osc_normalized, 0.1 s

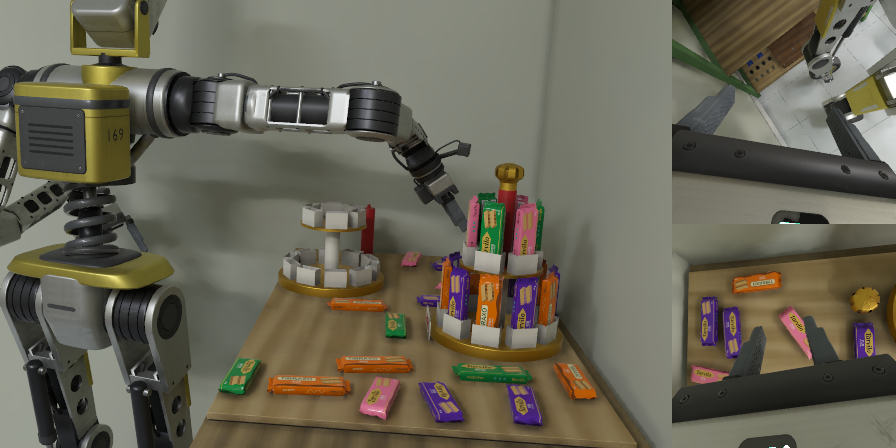R 359 -623 1001, 26 -52 -82, -90 -43 -1, 46. L 211 112 862, -5 -62 -78, -82 47 -32, 110. Base. Camera -1111 -849 1292, 93 32 -20, 33 -94 4

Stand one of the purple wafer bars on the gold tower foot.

[0.147, 0.050, -0.088, 0.027, 0.008, -0.033, 0.16, 0.000, 0.000, 0.000, 0.000, 0.000, 0.000, -1.00, 0.000, 0.000, 0.000]
